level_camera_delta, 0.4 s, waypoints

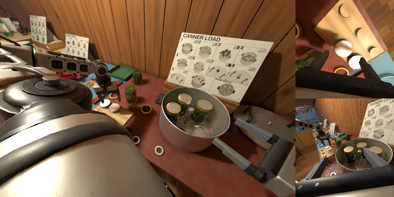R 236 266 131, -51 18 84, 85 0 52, 105. L -220 424 415, 0 100 0, -99 0 -12, 89. Base. Head 49 45. Camera 518, 0 70 71, 100 0 0

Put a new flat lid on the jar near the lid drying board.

R500500499 L505520500500501500493 B500500500 E498500
